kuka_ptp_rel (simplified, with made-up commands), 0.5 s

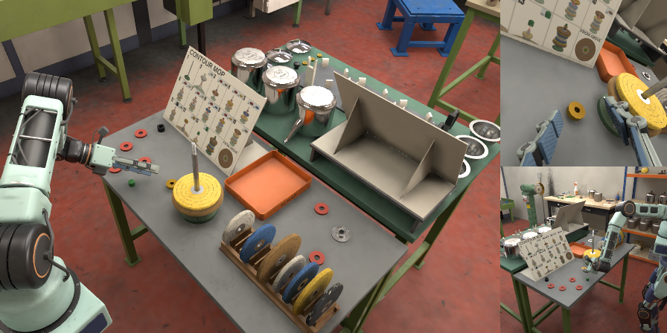R joints -42 75 19 82 -86 80 103, 517 272 85, 65 -59 -47, -13 -70 70, 66. Torso joints 435. Base. Camera -34 -514 1046, 57 40 -71, 61 -79 4

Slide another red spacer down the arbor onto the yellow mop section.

PTP_REL {A1 3.34, A2 -2.00, A3 3.28, A4 -4.24, A5 0.57, A6 -9.68, A7 8.37}
